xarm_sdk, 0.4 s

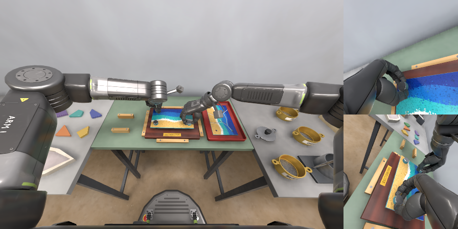R 446 -90 66, 0 -1 -100, 18 98 -1, 16, tips 14 31 124, 24 62 126, 6 63 125, -10 40 62, -21 39 56. L 535 78 67, 0 1 -100, -92 -38 0, 17, tips 16 -29 124, 24 -61 125, 6 -62 125, -10 -40 63, -21 -39 57. Base. Head 0 46. Camera 92 -1 524, 66 0 -75, 0 -100 0
right.set_servo_cartesian([446.4, -90.3, 66.4, -179.5, 0.0, 169.7])
right.set_gripper_position(146)
right.move_thumb(14.2, 31.1, 123.8)
right.move_index(23.9, 62.3, 125.7)
right.move_middle(5.6, 62.9, 125.0)
right.move_ring(-9.7, 40.4, 62.1)
right.move_little(-20.7, 39.3, 56.3)
left.set_servo_cartesian([535.0, 77.8, 67.0, 179.9, 0.5, -67.5])
left.set_gripper_position(150)
left.move_thumb(16.1, -29.4, 124.3)
left.move_index(23.6, -60.6, 125.0)
left.move_middle(5.5, -62.3, 125.1)
left.move_ring(-9.6, -39.9, 63.1)
left.move_little(-20.7, -38.9, 57.0)
base.move(0.0, 0.0, 0.0)
head.move(0.0, 46.2)

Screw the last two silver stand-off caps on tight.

right.set_servo_cartesian([446.6, -89.3, 66.3, -179.5, 0.1, 141.3])
right.set_gripper_position(16)
right.move_thumb(16.3, 41.9, 120.9)
right.move_index(22.1, 54.0, 122.7)
right.move_middle(5.8, 57.5, 122.9)
right.move_ring(-9.7, 40.4, 58.0)
right.move_little(-20.8, 39.9, 53.1)
left.set_servo_cartesian([535.8, 79.2, 67.8, 180.2, 0.0, -96.1])
left.set_gripper_position(11)
left.move_thumb(15.2, -46.6, 119.3)
left.move_index(22.6, -51.7, 122.0)
left.move_middle(5.5, -53.2, 122.1)
left.move_ring(-9.5, -39.8, 58.2)
left.move_little(-20.4, -38.9, 53.2)
base.move(-0.1, 0.0, 0.0)
